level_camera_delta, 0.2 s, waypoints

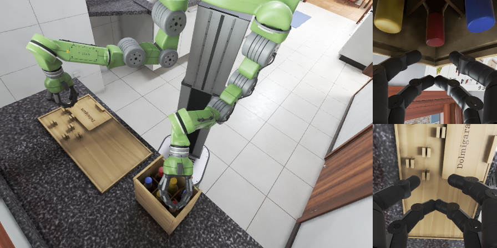R -409 669 603, 0 100 0, 59 0 80, 34, tips 18 -26 147, 18 24 147, -18 5 145, -18 -5 144. L 63 639 200, 2 66 -75, 100 0 2, 33, tips 18 25 147, 18 -25 147, -18 -7 145, -18 7 145. Base. Camera 874, 12 77 63, 99 -15 0

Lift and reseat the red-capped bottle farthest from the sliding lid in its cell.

R500500500500500500501t500500500i500501500m500470480r500530481 L500513501500500500500t500500500i500501500m500502500r500497499 B500500500
